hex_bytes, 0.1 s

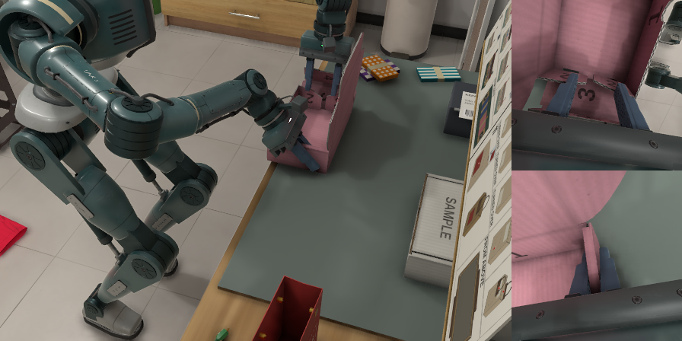R 123 819 942, 65 72 -23, -33 0 -94, 9. L 152 775 1151, -6 98 -16, -94 -1 33, 49. Base. Camera 851, 0 67 75, 100 0 0

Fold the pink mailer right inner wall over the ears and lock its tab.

8447F37B4800800800F5B8038017F48008008008EC800800800
